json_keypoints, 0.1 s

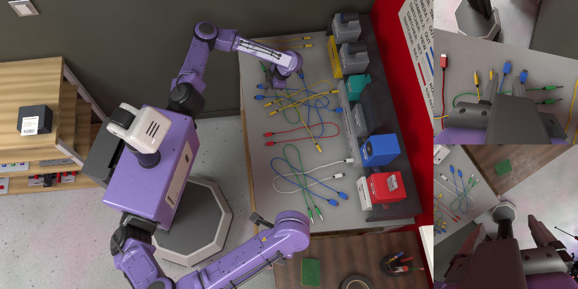R 490 -114 436, 0 0 -100, 0 -100 0, 94. L 288 528 77, -34 -16 -93, -40 91 -1, 33. Base. Camera 423 -266 1528, -17 32 -93, 95 31 -7
{"right": {"points": [489.6, -114.3, 556.3, 489.7, -57.3, 436.4, 489.6, -171.3, 436.3]}, "left": {"points": [329.0, 547.1, 188.5, 277.0, 552.3, 77.4, 298.3, 504.1, 77.6]}, "base": [0.0, 0.0, 0.000]}

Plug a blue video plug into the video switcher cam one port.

{"right": {"points": [489.8, -114.2, 556.2, 490.0, -57.1, 436.3, 489.8, -171.1, 436.2]}, "left": {"points": [319.3, 537.0, 176.7, 269.3, 551.0, 65.3, 282.2, 500.0, 65.5]}, "base": [0.1, 0.0, 0.000]}
